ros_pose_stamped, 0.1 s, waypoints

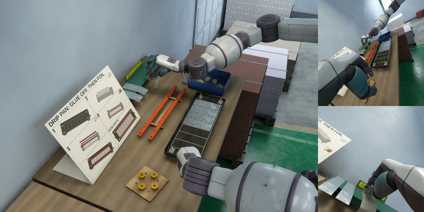R 981 -31 133, 71 0 -71, 71 0 71, 0, tips 22 49 153, 31 63 155, 5 66 154. L 585 517 163, 10 -14 -99, -57 81 -17, 34, tips 21 -31 153, 30 -85 155, 6 -85 154. Base. Camera 425 1113 962, 31 -71 -64, -92 -40 0
right_pose: {position: {x: 0.9805, y: -0.0313, z: 0.1326}, orientation: {x: 0.652, y: 0.654, z: 0.272, w: 0.270}}
right_gripper: {position: 0.0000}
right_thumb: {thumb_x: 0.0219, thumb_y: 0.0489, thumb_z: 0.1529}
right_index: {index_x: 0.0305, index_y: 0.0631, index_z: 0.1548}
right_middle: {middle_x: 0.0054, middle_y: 0.0663, middle_z: 0.1539}
left_pose: {position: {x: 0.5851, y: 0.5172, z: 0.1627}, orientation: {x: -0.301, y: 0.950, z: -0.083, w: 0.025}}
left_gripper: {position: 0.0339}
left_thumb: {thumb_x: 0.0215, thumb_y: -0.0309, thumb_z: 0.1533}
left_index: {index_x: 0.0298, index_y: -0.0853, index_z: 0.1549}
left_middle: {middle_x: 0.0059, middle_y: -0.0852, middle_z: 0.1544}
base: {forward: 0.0000, left: 0.0000, turn_left: 0.000}

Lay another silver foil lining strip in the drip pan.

right_pose: {position: {x: 0.9706, y: -0.0287, z: 0.1629}, orientation: {x: 0.652, y: 0.656, z: 0.269, w: 0.268}}
right_thumb: {thumb_x: 0.0229, thumb_y: 0.0605, thumb_z: 0.1494}
right_index: {index_x: 0.0297, index_y: 0.0551, index_z: 0.1517}
right_middle: {middle_x: 0.0057, middle_y: 0.0640, middle_z: 0.1525}
left_pose: {position: {x: 0.5824, y: 0.5171, z: 0.1633}, orientation: {x: -0.301, y: 0.950, z: -0.083, w: 0.025}}
left_gripper: {position: 0.0340}
left_thumb: {thumb_x: 0.0217, thumb_y: -0.0309, thumb_z: 0.1534}
left_index: {index_x: 0.0298, index_y: -0.0855, index_z: 0.1550}
left_middle: {middle_x: 0.0059, middle_y: -0.0854, middle_z: 0.1545}
base: {forward: -0.0005, left: 0.0000, turn_left: 0.000}
